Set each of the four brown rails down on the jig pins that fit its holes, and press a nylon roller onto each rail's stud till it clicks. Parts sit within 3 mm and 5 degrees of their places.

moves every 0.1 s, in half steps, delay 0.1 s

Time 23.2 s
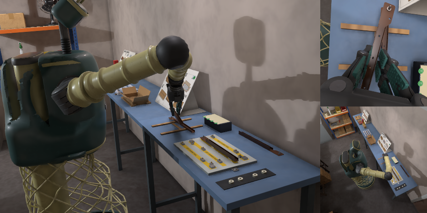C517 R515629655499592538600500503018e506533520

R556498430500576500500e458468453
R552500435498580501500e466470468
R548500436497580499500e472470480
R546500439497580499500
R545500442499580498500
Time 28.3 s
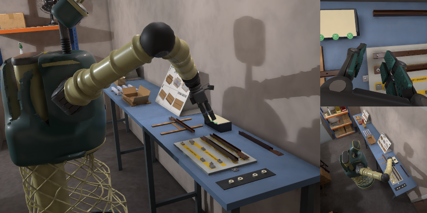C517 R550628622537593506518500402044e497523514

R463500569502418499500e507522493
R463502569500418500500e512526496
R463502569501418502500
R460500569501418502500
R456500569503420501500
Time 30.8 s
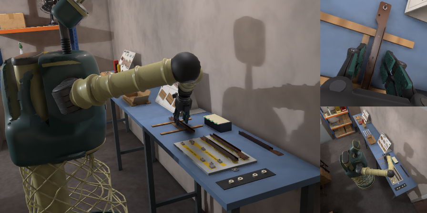C517 R519648672486592535593500537044e520552539

R498500501500500500460
R498500501500500500460
R500500500500500500460
R500498500500500500470
hold
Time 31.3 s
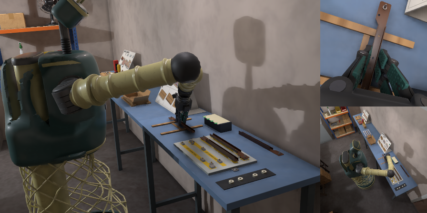C517 R519648672486592536593500537019e520552539

hold
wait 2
R500472500
R499440498500502500500
R500420486500508500500
R499418467500518500500
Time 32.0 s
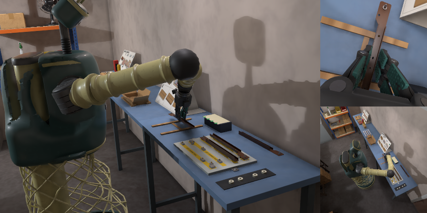C517 R519635670488592536595500533019e518546536

R500438440500536500500
R498466416500552500500
R499484411501564502500
R500492412499570503500
R502496418498572501500e449462443
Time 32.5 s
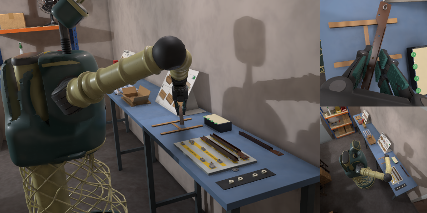C517 R519628650506592539599501484019e503532515

R503498423497574499500e457470455
R505500426497574499500
R507500429498576501500
R508500431498576501500
R510500433497576499500
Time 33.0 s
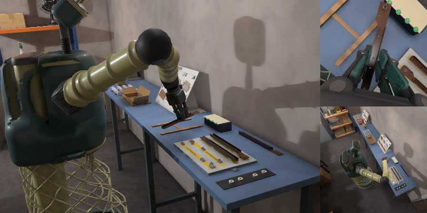C517 R521628629529592526564501424019e493526504

R510500433497576499500e488494489
R510500433497576499500
R511500432497576499500
R514500432497576499500
R513500430498576501500
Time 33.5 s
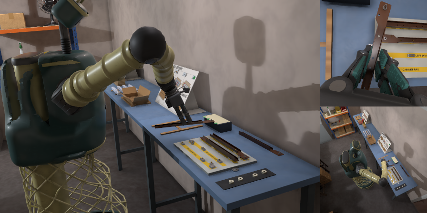C517 R524628608538592497491501400019e489525501

R512502429498576501500
R512502426498576501500
R513502423497576502500e491506487
R512500419496574501500e487512477
R512502412497572499500e478514469
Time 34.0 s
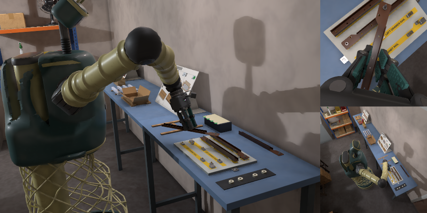C517 R527629589528593475433501426019e485526496

R515504405498566501500e472516459
R515510405498556501500e468524454
R513532423498538501500e481530465
R507552447497520502500e496532481
R505554475497508499500e509526496
